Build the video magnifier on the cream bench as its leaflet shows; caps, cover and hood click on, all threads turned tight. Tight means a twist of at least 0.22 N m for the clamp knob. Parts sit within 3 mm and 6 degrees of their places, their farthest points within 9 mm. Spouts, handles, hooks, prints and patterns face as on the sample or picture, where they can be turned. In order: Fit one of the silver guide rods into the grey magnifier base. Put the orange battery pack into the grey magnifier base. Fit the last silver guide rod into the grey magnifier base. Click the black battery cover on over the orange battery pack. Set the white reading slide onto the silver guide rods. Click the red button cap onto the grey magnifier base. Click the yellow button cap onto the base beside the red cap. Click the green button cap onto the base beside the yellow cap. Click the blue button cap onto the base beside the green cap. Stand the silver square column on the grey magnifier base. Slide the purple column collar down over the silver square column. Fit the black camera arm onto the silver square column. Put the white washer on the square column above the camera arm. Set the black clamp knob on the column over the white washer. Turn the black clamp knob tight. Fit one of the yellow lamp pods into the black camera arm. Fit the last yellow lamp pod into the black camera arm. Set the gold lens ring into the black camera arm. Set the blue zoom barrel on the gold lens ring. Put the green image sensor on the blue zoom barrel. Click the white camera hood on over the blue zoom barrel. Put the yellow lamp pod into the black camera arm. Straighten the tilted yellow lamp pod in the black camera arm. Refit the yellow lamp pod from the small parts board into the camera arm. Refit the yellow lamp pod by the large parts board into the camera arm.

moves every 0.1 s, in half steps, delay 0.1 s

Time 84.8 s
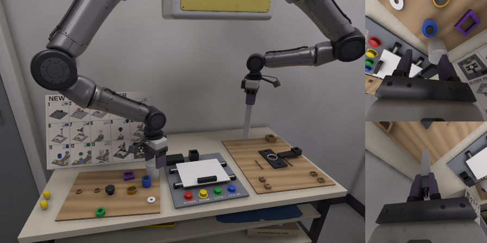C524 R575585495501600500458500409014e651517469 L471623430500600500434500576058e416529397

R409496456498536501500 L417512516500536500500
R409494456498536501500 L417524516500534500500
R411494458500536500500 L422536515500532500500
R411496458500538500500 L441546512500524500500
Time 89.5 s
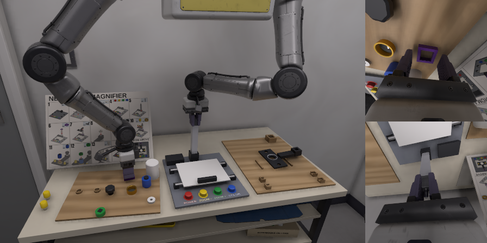C524 R512598466500600500403500477014e586545431 L445639435500600500467500594058e404526410

L501524502
L500514500
L499506498
hold
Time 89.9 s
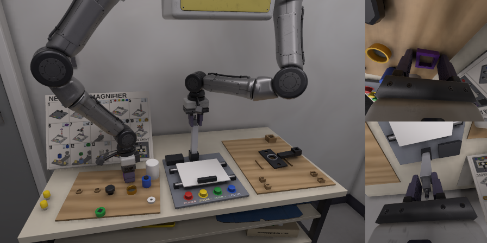C524 R513599466500600500403500476025e586545432 L446644435500600500468500595058e407529411

L502500499500500500478
hold
hold
hold
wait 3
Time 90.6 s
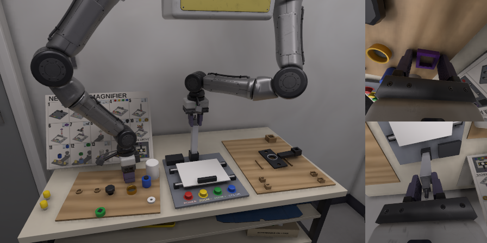C524 R513599466500600500403500476025e586545431 L446644435500600500468500595058e407529411

hold
hold
hold
R500498500
R500486500 L500500500500500500492
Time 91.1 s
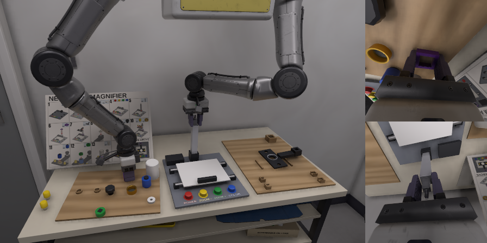C524 R513599466500600500403500476025e586545431 L446644435500600500468500595042e407529411

R500472500 L500498500
R500456500 L500486500
R503446501 L500470500500502500500
R513444501500494500500 L504444499500506500500
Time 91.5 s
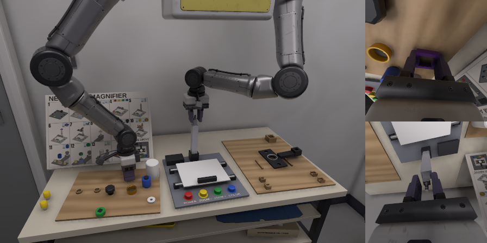C524 R513593466500600500403500476025e586545430 L446642435500600500468500595041e407528411

R530452502500486500500 L513422501500512500500
R555476504499476498500e558500519 L527424501500522500500
R575500506499470498517e585496531 L540438503500532500500
R588518507500466500500 L545456504500536500500
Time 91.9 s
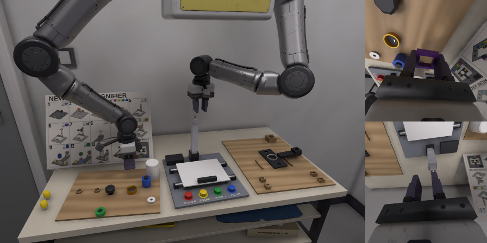C524 R519583466500600500406500467025e593544431 L449628435500600500477500597041e400522409

R590530506500464500500 L545470504500536500500
R587536505499462498500 L544484502500536500500
R588540507499462498500 L544490502499536498500
R589542509500464500500 L543496503499536498500e513522523
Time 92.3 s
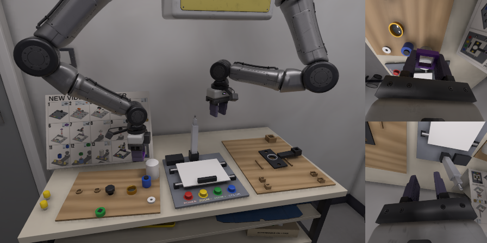C524 R538589468501600500418500442039e615540439 L458620436500600500505500600041e400523411

R590542506500464500500 L543498503500536500500e515524523
R589542504500464500500 L543502503500536500500
R587542505500464500500 L544504502500536500500
R588540507500464500500 L543506503500536500500
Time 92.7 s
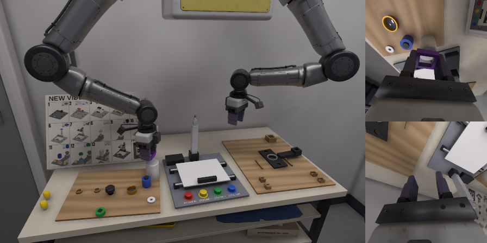C524 R558598469501600500438501422042e634531449 L468620437500600500532500595041e404528416

R588540507500464500500 L543506503500536500500
R588542507500464500500 L544506502500536500500
R587542505500464500500 L543508500500534500500
R590540506499464498500 L543508503500534500500
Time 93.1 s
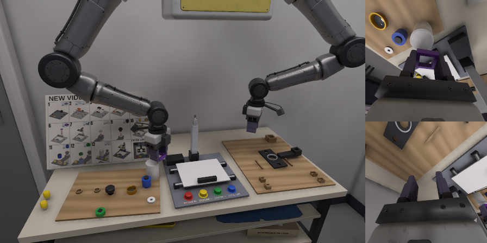C524 R577607470501600500462501408042e647521459 L478621437500600500557500582041e409533420

R589540504499464498500 L543508503500536500500
R587542505500464500500 L543510503500536500500
R587542505500462500500 L542512502500536500500
R585542506500464500500 L543514503500536500500
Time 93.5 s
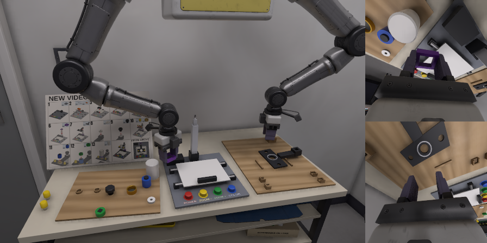C524 R597616472501600500489501401042e654512466 L487623438500600500577500564041e416539426

R584544507500466500500 L543518503499536498500
R575542506500470500500 L543522503499534498500
R559538502500476500500 L542526502500534500500
R536530500499484498500 L536532500500530500500
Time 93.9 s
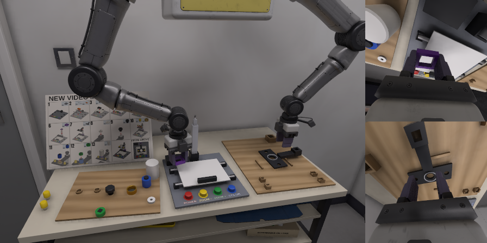C524 R615626473501600501515501401042e656509471 L497627439500600500591500541041e424544432

R517522501499492498500 L527538501500522500500
R504512502 L514532503500514500500
R502504499500500500500 L507524500
L502512499
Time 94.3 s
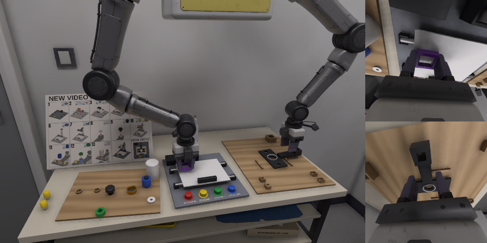C524 R620631473501600500523500403042e655511472 L503635439500600500597500524041e432547436

hold
L500500500
hold
hold
L500498500
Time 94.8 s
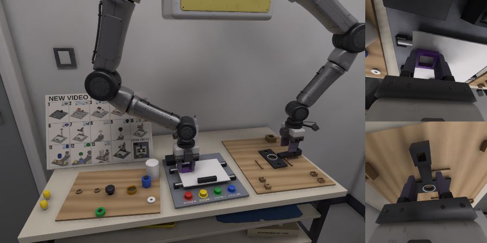C524 R621631473501600500522500403042e655511472 L503636439500600500597500523041e433548436

L500498500503502501513
hold
L500500500
hold
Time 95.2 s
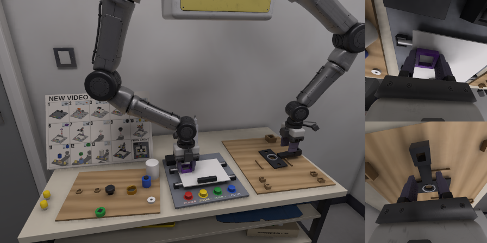C524 R621631473501600500522500403042e655511472 L503636439500600501597500523049e433548436

hold
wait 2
L500498500504500502500
L500496500509500503500
L502496499518500502500
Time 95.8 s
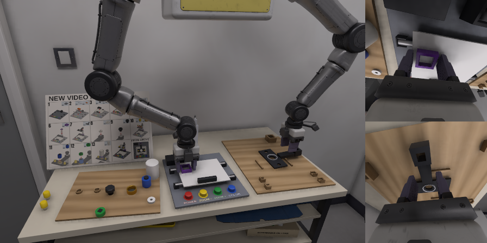C524 R621631473501600500522500403042e655511472 L503636439499600502597500523054e433548436

L500496500525500505500
L497494499532500508500
L500494500534500509500
L500494500534500509500
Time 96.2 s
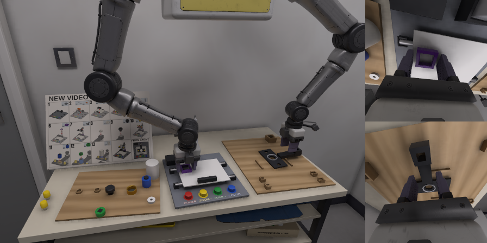C524 R621631473501600500522500403042e655511472 L503635439495598520597500522054e435548431

L500494500533500507500
L499494498533498507500
L500496500534500509500
L502496499534500509500e530506488
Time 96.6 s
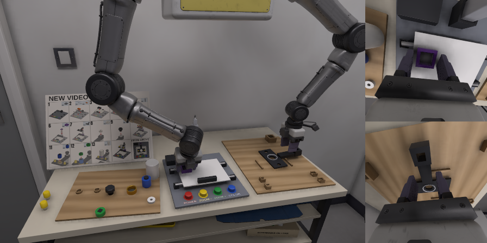C524 R620631473501600500522500403042e655511472 L503634439490589544597500523054e439549426

L500496500534500509500
L500496500534500509500
L499496498533500507500
L500496500533500507500
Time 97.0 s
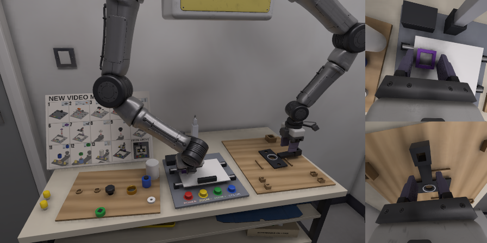C524 R620631473501600500522500403042e655511472 L503633439484574566597501523054e446550423

L500496500532500508500
L503496501526500507500
L500496500522500505500
L498498501515500505500
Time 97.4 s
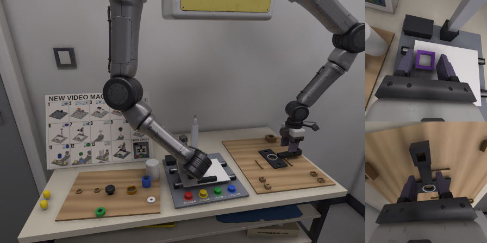C524 R621631473501600500522500403042e655511472 L503632439481555581597500523054e454551420

L500500500508500502500
hold
hold
hold
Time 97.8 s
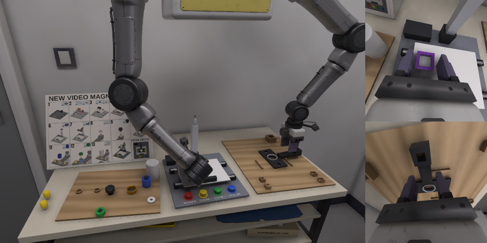C524 R621631473501600500522500403042e655511472 L503631439480548585597500523054e458551419

L500504500
L500506500499498503482
L500504500
L500502500500500500500
hold
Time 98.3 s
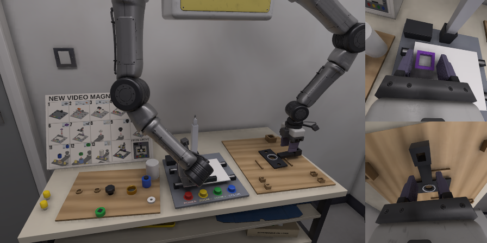C524 R621631473501600500522500403042e655511472 L503632439479548585597501524054e459551419

L499500498
hold
L500498500
L500484500500500500492
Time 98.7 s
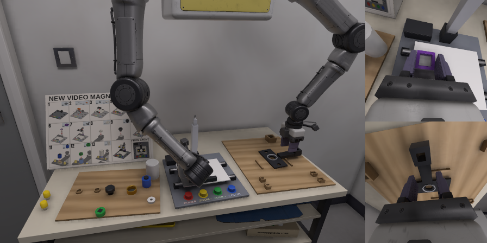C524 R621631473501600500522500403042e655511472 L503632439479548585597500523042e459551419

L500466500
L501438502
L502414506e437492510
L506402520e442492514
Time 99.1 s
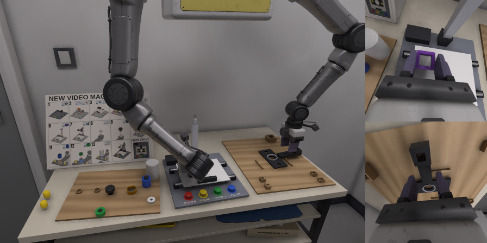C524 R621631473501600500522500403042e655511472 L503625439480549585597500523042e452550419

L511400536e451490498
L519400547e462490494
L522402552e475492488
L521404558e485494491
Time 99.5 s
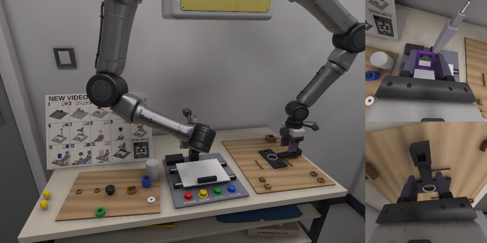C524 R620631473501600500522500403042e655511472 L506603445479549584597501523042e441548419

L521408553e493494486
L517418548e501498490
R500500500 L516432542
L513458535
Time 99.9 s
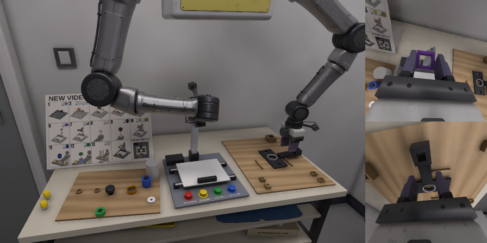C524 R621631473501600500522500403042e655511472 L510583457479549585597501523042e439547417

L510486527
L507508514
L503518505
L500514500
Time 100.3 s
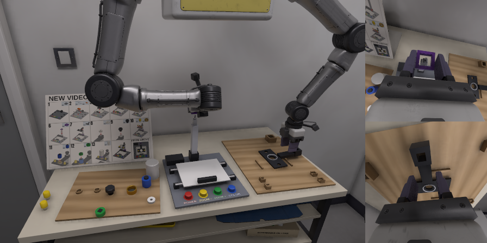C524 R621631473501600500522500403042e655511472 L512579463479549585597501523042e440548419

L500506500
L500502500500498500500
hold
L500500500500500500500
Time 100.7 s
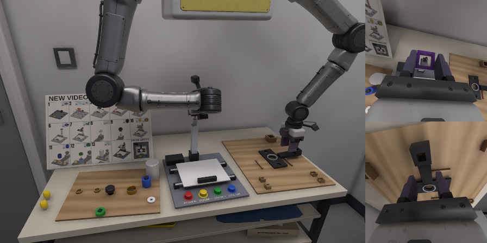C524 R620631473501600500522500403042e655511472 L512581463479548585597501524042e441548419

L500500500
hold
hold
L500508507
L500518514499500498500
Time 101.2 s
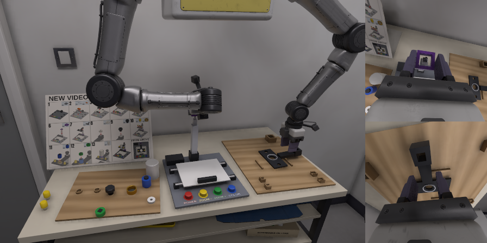C524 R621631473501600500522500403042e655511472 L512581463479548585597501524042e441548419

L501530516
L499540513499502498500
L500542507
L499538503
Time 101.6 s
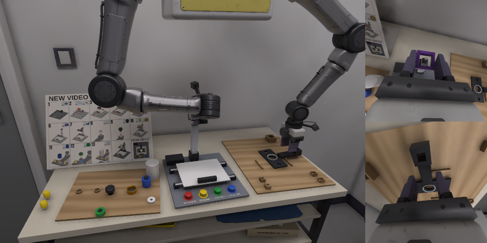C524 R621631473501600500522500403042e655511472 L512588466480549585597500523042e442549421

L502528499
L500520500
L500516500
L500512500
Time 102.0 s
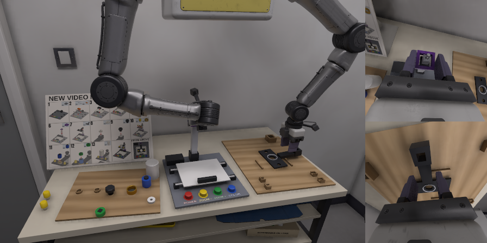C524 R621631473501600500522500403042e655511472 L512594466480549585597500523042e443549421

hold
L500502500
hold
hold
L500510500
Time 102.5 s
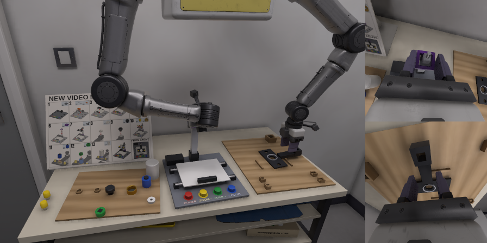C524 R621631473501600500522500403042e655511472 L512595466480549585597500523042e443549421

L500524500e508502509
L500544500e515504512
L501560502e523506509
L502568499e528508506
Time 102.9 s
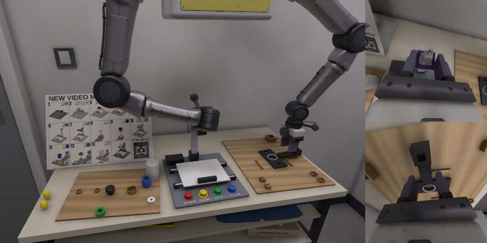C524 R621631473501600500522500403042e655511472 L512601466480549585597500523042e445550423

L502568499499498498500e532506508
L500568500
L500566500
L502558499
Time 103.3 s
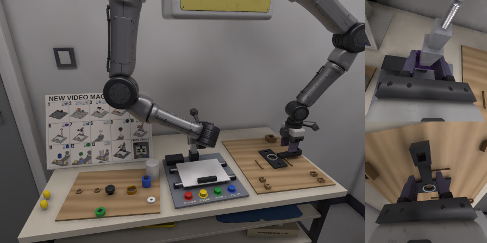C524 R621631473501600500522500403042e655511472 L512616466479549585597499524042e452551425

L502546499
L500532500
L500520500
L500510500
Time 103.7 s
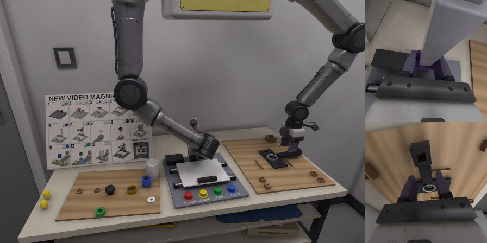C524 R621631473501600500522500403042e655511472 L512626466480549585597499524042e459552426

hold
hold
R500502500501500497500 L500500500500500500511
R500506500503502493500
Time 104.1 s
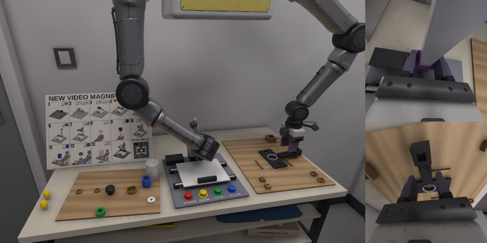C524 R621631473501600501522500403042e655511472 L512628466479549585597499524042e460552426

R501510502502504489500
R501516502501504487500
R499526503
R500532500501502497500
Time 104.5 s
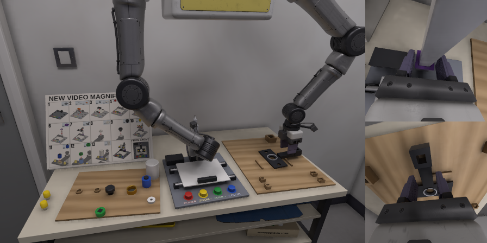C524 R621634474509600502520500402042e653514470 L512628466479549585597499524053e460552426

R500526500
R500518500
hold
hold
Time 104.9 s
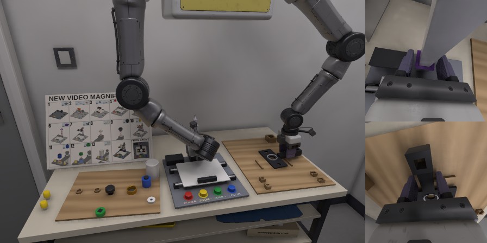C524 R621639474509600502519500402042e650518469 L512628466479549585597499524053e460552426

R500500500499500498479
hold
hold
hold
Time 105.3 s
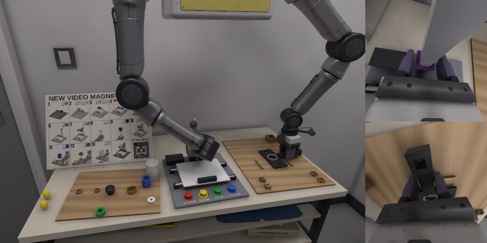C524 R621639474510599501519499402033e649519469 L512628466479549585597499524053e460552426

hold
hold
L501500497
R500500500501500502490 L503498486
L507496471
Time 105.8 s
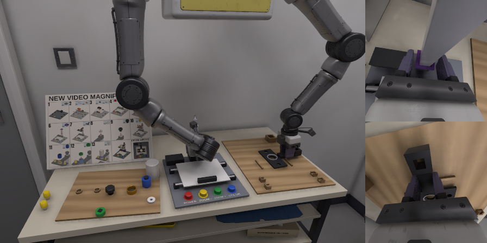C524 R621639474510599501519499402029e649519469 L512628466479549585597499524053e460552426

L513492446
L517488431
L515484435
L510482453
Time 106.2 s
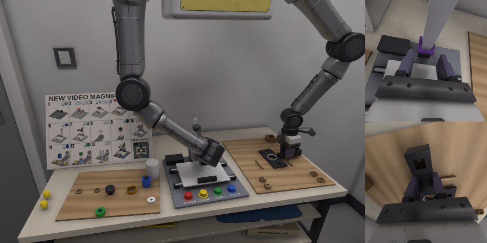C524 R621639474510600502519500402029e649519469 L515625454480549585597499524053e462551420

L496486469495496496500
R500498500 L484494475490490492500
R500488500 L470502472487484487500
R494472499500496500500 L463506465482478483490e465494482
